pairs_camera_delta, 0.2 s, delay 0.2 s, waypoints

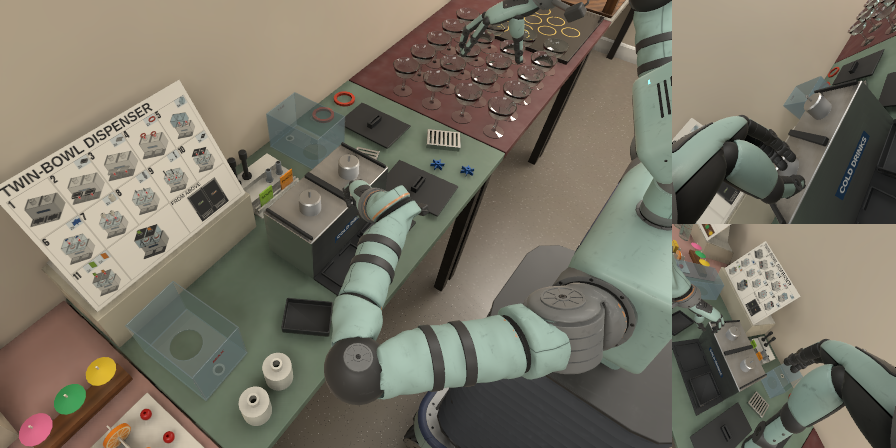R 284 -309 866, -1 62 78, -97 -20 15, 81, tips 13 -10 103, 18 89 104, 3 90 105. L 44 -34 1011, -14 42 90, 44 84 -32, 16, tips 13 -25 104, 18 -53 105, 3 -54 105. Base. Camera 1807, 1 -62 -78

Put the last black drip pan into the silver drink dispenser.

R: rotation rx=+0.1 ry=+0.2 rz=-0.1 thumb thumb_x=+0 thumb_y=+0 thumb_z=+0 index index_x=+0 index_y=+0 index_z=+0 middle middle_x=+0 middle_y=+0 middle_z=+0 | L: position x=-60 y=+58 z=-8 rotation rx=-0.9 ry=+9.4 rz=+10.7 grip=-1 thumb thumb_x=+0 thumb_y=+0 thumb_z=+0 index index_x=+0 index_y=+0 index_z=+0 middle middle_x=+0 middle_y=+0 middle_z=+0 | base forward=-1 left=+1 turn_left=+0.0
